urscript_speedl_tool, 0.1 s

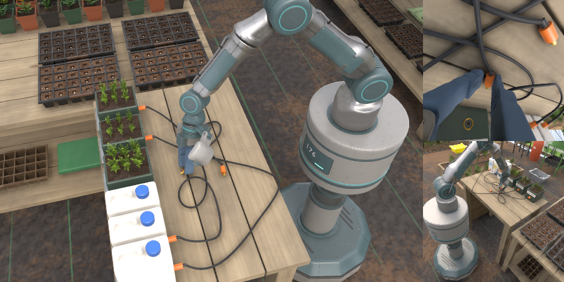R -75 1094 815, -11 93 -35, 51 -25 -82, 22. Base. Camera 1973, 0 76 65, 100 0 0

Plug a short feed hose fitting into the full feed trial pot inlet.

speedl(in_tool([0.020, 0.000, -0.006, -0.25, 0.07, 0.00]), a=5)
rq_move(194)
set_base([0.000, 0.000, 0.00])
